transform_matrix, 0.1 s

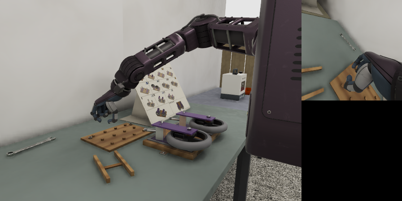R 567 -96 92, 0 0 -100, 96 27 0, 13, tips 14 21 90, 14 58 91, 6 36 62, -9 34 55, -18 32 50. Base. Camera 70 345 307, 57 -80 -21, -81 -58 1
matrix: -0.273 0.962 0.002 0.567 0.962 0.273 -0.004 -0.096 -0.004 0.001 -1.000 0.092; gripper: 0.013; thumb: 0.014 0.021 0.090; index: 0.014 0.058 0.091; middle: 0.006 0.036 0.062; ring: -0.009 0.034 0.055; little: -0.018 0.032 0.050
base: 0.000 0.000 0.000

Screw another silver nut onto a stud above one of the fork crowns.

matrix: -0.390 0.921 0.001 0.606 0.921 0.390 -0.002 -0.103 -0.003 0.000 -1.000 0.075
